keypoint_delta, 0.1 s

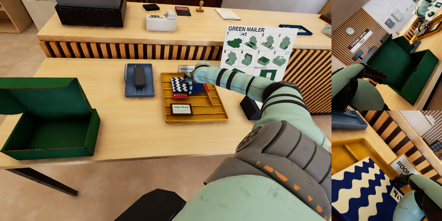R 168 556 613, 0 100 4, -11 -4 99, 81, tips 13 -21 97, 18 101 96, 4 101 98. L -470 372 9, 10 92 38, -23 40 -89, 81, tips 13 10 103, 17 -89 104, 3 -89 105. Base. Head -41 46. Camera 1355, 7 79 61, 100 -9 0

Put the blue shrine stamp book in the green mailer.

R500491500501501501500500501t500519507i499483506m500488503 L500500500t500500500m500500500 B500500500
